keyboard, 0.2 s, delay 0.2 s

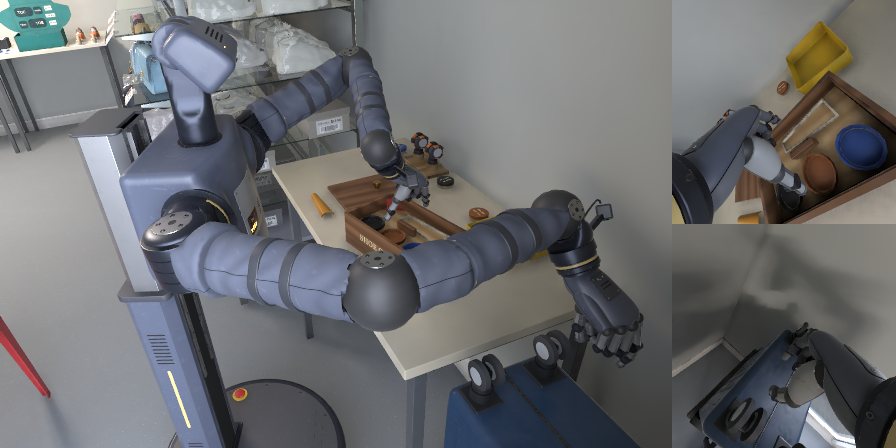R 369 580 524, 0 100 0, 56 0 -83, 30, tips 15 16 124, 15 78 126, 6 44 74, -10 40 66, -22 39 60. L 133 603 1000, -13 98 16, -85 -3 -52, 71, tips 15 11 123, 15 -105 124, 6 -43 75, -10 -40 66, -22 -39 60. Base. Camera 727, -3 53 84, 100 6 0

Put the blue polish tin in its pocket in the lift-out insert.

L> d3 r6 w43 k1 l1 x26 thumb -1 -8 0 index 0 7 1
